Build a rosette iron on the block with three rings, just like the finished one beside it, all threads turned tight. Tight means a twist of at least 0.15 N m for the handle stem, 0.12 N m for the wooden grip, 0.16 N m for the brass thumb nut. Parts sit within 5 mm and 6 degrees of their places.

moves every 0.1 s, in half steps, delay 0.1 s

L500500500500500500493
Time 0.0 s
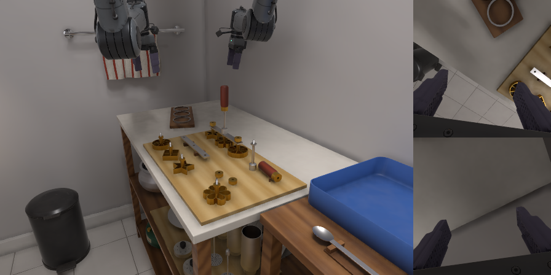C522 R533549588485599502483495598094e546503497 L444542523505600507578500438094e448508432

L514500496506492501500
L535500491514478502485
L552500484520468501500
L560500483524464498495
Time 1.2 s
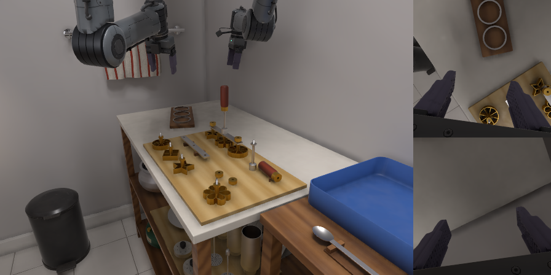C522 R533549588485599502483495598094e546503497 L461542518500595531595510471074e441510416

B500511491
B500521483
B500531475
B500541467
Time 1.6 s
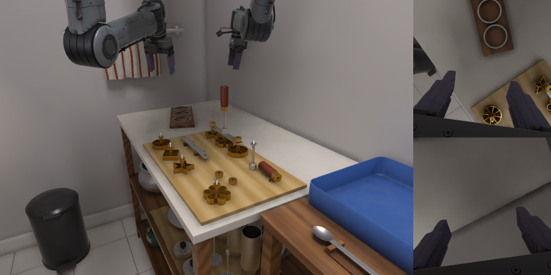C522 R533549583485599503488495599094e541503491 L458542517501595531594510466074e432510416

B501549460
B501555455
B501560451
B502564448
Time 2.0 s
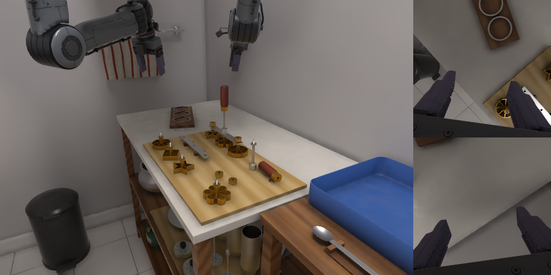C522 R532549568485599505501495600094e528503476 L448542513505595531588510454074e410510417

B502566447
B502566447
B502564448
B502560450
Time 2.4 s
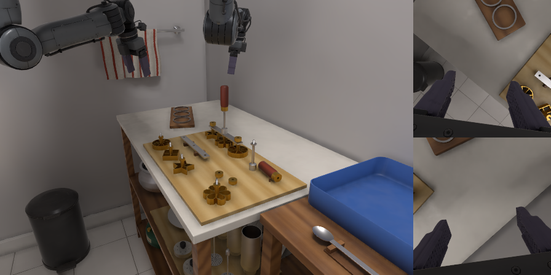C522 R528549553486599507516495599094e513503465 L437542511510595530580510441074e389510420

B501555454
B501549460
B501541466
B500532473
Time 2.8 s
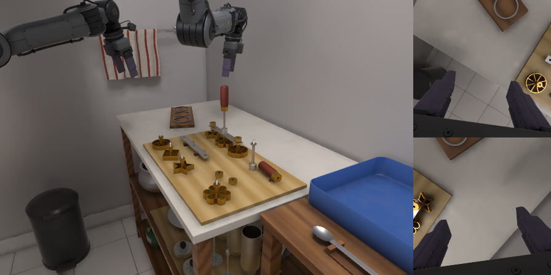C522 R523549539487599509529495596094e495503453 L427542510514595528572510431074e366510427

B500523482
B500512490
B500503496
B500500495
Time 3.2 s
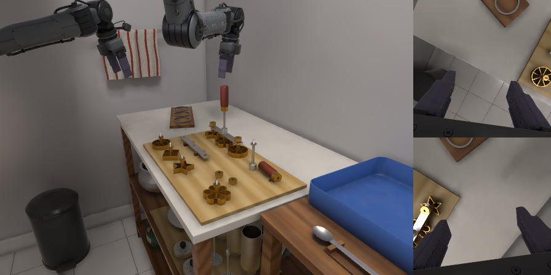C522 R521549535488599510534495594094e487503449 L424542510515595527568510428074e356510431

B500500488
B499500480
B499501473
B500502467
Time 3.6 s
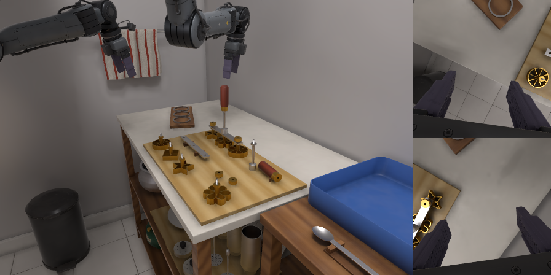C522 R529549528489599510539495592094e490503445 L430542510517595526564510424074e358510435

B500502461
B499502455
B499502449
B500502443
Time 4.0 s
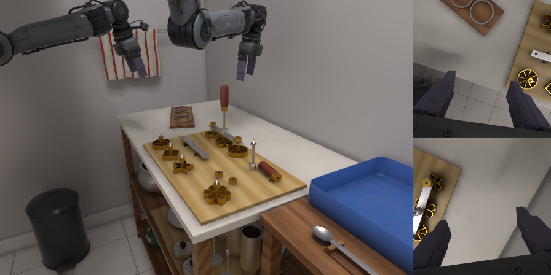C522 R543549512490599512551495586094e493503435 L443542507520595524553510416074e361510443

B500502438
B499502434
B499502431
B499502427
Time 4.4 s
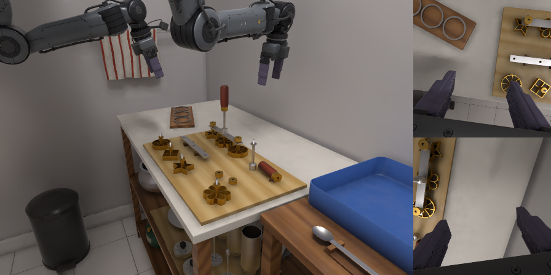C522 R559549489492599513566495575094e496503424 L459542502524595520537510408074e366510451

B500503424
B500503422
B499503420
B499503418
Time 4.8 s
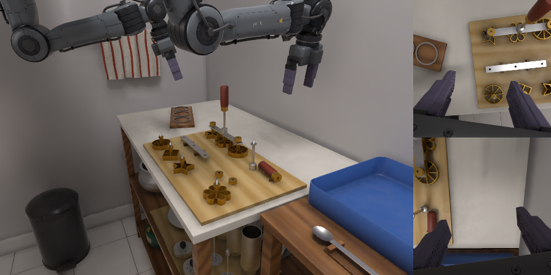C522 R573549454495599515581495558094e496503406 L479542490528595514515510402074e377510462

L500500498 B499503418
B499502418
B500502419
B500503420
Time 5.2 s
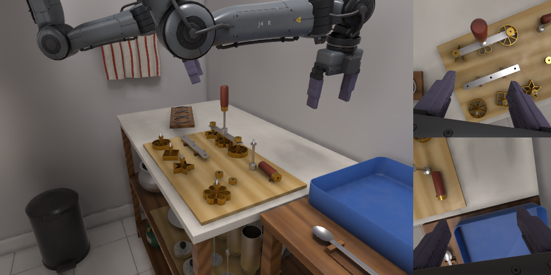C522 R578549413499599516593495535094e492503386 L496542472531595506489510401074e391510471

B499503421
B499503423
B499502427
B499502430
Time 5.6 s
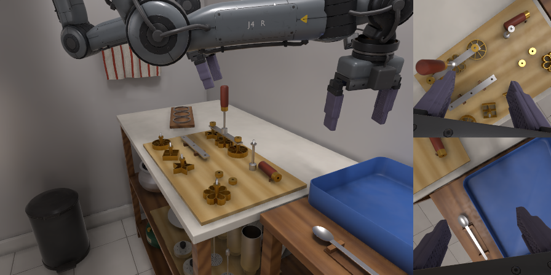C522 R573549375503599515599495512094e483503369 L508542451531595499466510407074e406510476

B500502434
B500502438
B499502443
B499502448
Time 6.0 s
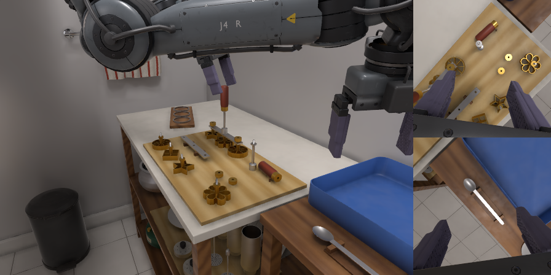C522 R563549345506599514600495492094e473503357 L514542432530595493448510415074e419510477

B500502454
B500501460
B500501466
B499501473
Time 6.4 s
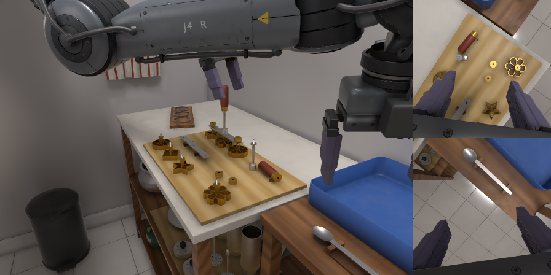C522 R552549325508599513597495478094e464503349 L516542419529595488437510423074e429510477

B499501480
B500500486
B500500493
hold
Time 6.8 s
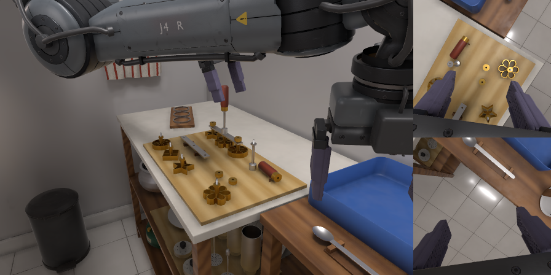C522 R547549318509599513596495472094e460503346 L516542413528595487432510427074e433510476

hold
hold
hold
hold
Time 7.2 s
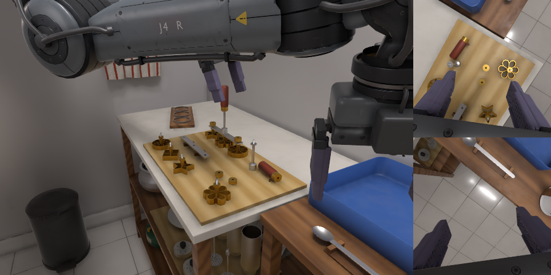C522 R547549318509599513596495472094e459503346 L516542413528595487432510427074e433510476

L498504498498500498489
L489526483493494495500
L479552469486488490479e454504489
L472574460482486485500e414502454
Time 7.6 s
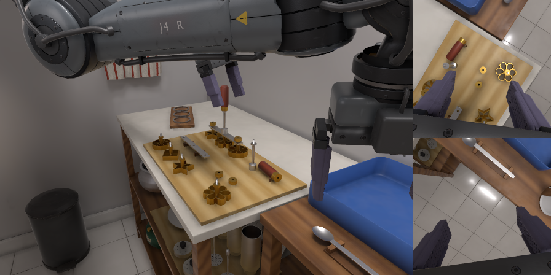C522 R547549318509599513596495472094e459503346 L514547410533593483436508424074e427510474

L469588456481486483476e385492418
L470596460482486485500e393482421
L473598468484488486500e424482449
L478590473486490488500e455486472
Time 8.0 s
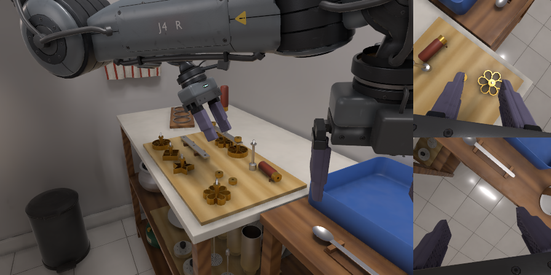C522 R547549318509599513596495472094e459503346 L507568401545586474445504417050e406508459

L482576476486492490500e477492483
L487556482489494494500e490496489
L490536489493496497500
L497518494
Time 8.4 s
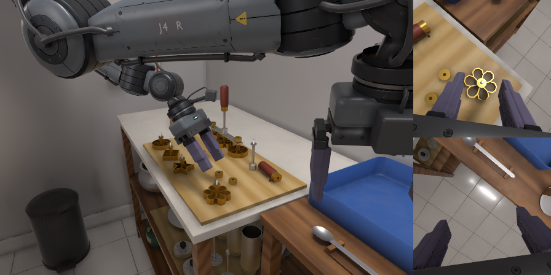C522 R547549318509599513596495472094e459503346 L504580397550581470449500414050e403507457

hold
hold
hold
L504522499
L508544497500502498500
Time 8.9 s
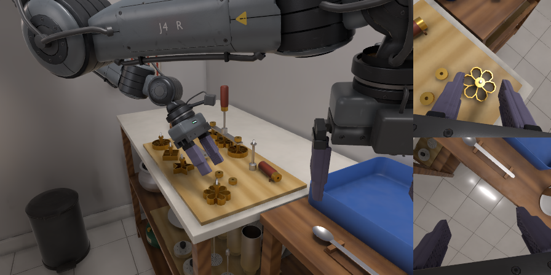C522 R547549318509599513596495472094e459503346 L504582397550581470449500414050e403507456

L511548494
L511544494
L507534493e529504502
L505522495500500500460e524506511
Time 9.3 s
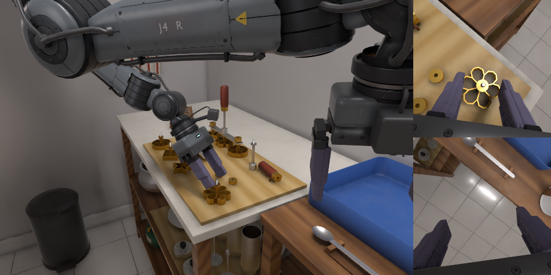C522 R547549318509599513596495472094e459503346 L507592396551581470448500414050e409507454

L504512501500500500460e513504506
L502506500500500500460e506502501
hold
hold
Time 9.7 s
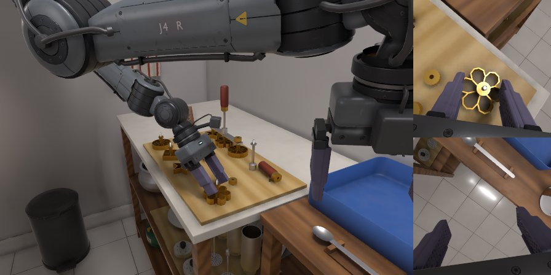C522 R547549318509599513596495472094e459503346 L507595395551580470448500414050e413508456

L500500502500500500462
hold
L500500500
hold
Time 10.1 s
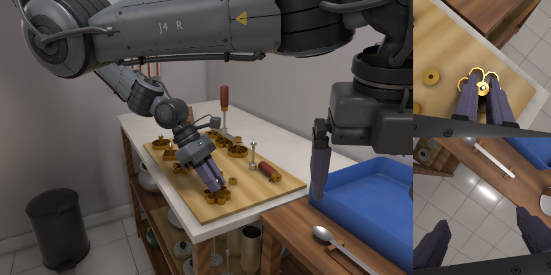C522 R547549318509599513596495472094e459503346 L507595395551580470448500414017e413508456

hold
L498472502
L497448509504504499500e467494499
L493444535519520495500e465496519
L487452565535538491500e475504560
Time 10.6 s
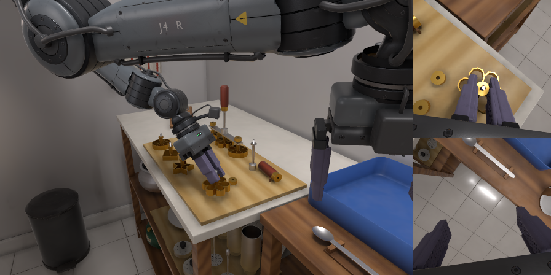C522 R547549318509599513596495472094e459503346 L507588397550581470445503416017e409508456

L482468594547554489500e489510601
L478482608553562488500e502506621
L478488612555566490500e513498629
L478490612556568494500e521486628
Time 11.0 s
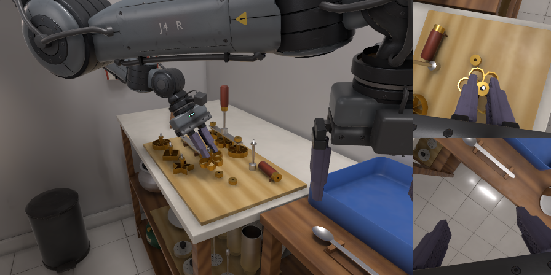C522 R547549318509599513596495472094e459503346 L502581418547586481419534453017e406509475

L478490612554570496500e525476624
L478490612552570498500e526468621
L476492613553570502500e529460615
L476492611551572504500e530450607
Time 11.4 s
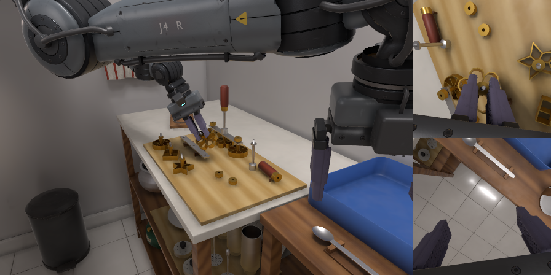C522 R547549318509599513596495472094e459503346 L497579443543590493412543518017e411504504

L476492611550572507500
L476494613550572509500
L476496613548572513500
L478496612547572515500e529434572
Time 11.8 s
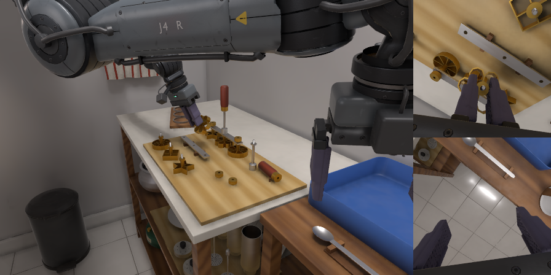C522 R547549318509599513596495472094e459503346 L492577468538592507437520575017e417491526

L478498612547572517500
L476500613545572519500
L474502611544572522500
L476502611542574526500
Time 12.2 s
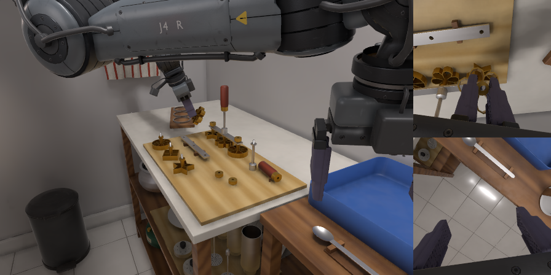C522 R547549318509599513596495472094e459502346 L487577494533592520488483598017e423477540

L478502612541572528500
L476504613541572530500
L474504611541572532500
L476504611540570535500
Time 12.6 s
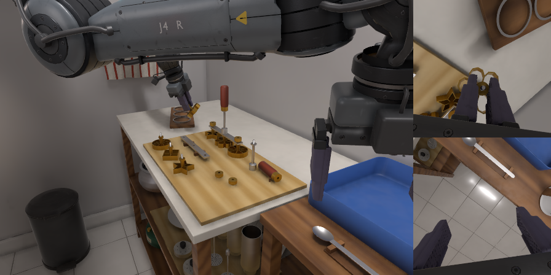C522 R547549318509599513596495472094e459502346 L481578522526590534554457572017e428462550

L476504611536570537500
L476504613537570541500
L476504613537568543500
L478504608533566546500
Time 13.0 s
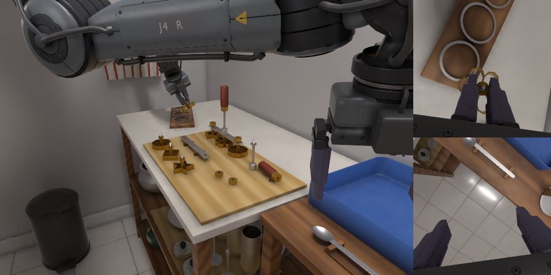C522 R547549318509599513596495472094e459502346 L477579544522587545589463528017e429456552

L477504605531562544500
L480508596529556542500
L486524567519540532500
L491540536511524519500
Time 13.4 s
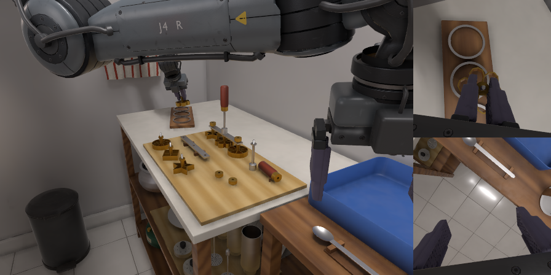C522 R547549318509599513596495472094e459502346 L472581566517581556598494480017e430453553

L496538513
L500526502
L500514500500500500500
hold
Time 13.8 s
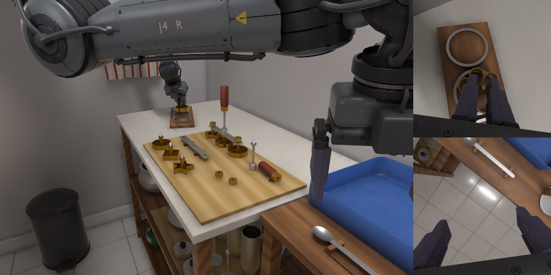C522 R547549318509599513596495472094e459502346 L472588569516580557596500473017e431460550

hold
hold
L498508500486500504500
L496516501475500506500
